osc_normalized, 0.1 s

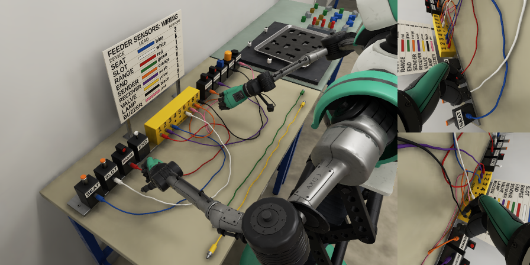R 502 -118 82, 66 -39 -65, 37 91 -17, 13, tips 15 27 124, 15 67 125, 6 42 72, -10 40 66, -22 39 59. L 504 391 88, 55 31 -78, -35 93 13, 13, tips 15 -27 124, 15 -67 125, 7 -43 74, -10 -40 66, -21 -39 60. Base. Camera 55 764 840, 40 -61 -69, -84 -55 -1

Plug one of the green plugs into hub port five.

[-0.073, -0.128, -0.010, 0.016, -0.008, -0.095, 0.73, 0.000, 0.000, 0.000, 0.000, 0.000, 0.000, 0.000, 0.000, 0.000, 0.000, 0.000, 0.000, 0.000, 0.000, 0.000, -0.075, -0.023, -0.009, -0.014, -0.001, 0.097, 0.73, 0.000, 0.000, 0.000, 0.000, 0.000, 0.000, 0.000, 0.000, 0.000, 0.000, 0.000, 0.000, 0.000, 0.000, 0.000, 0.000, 0.000, 0.000]
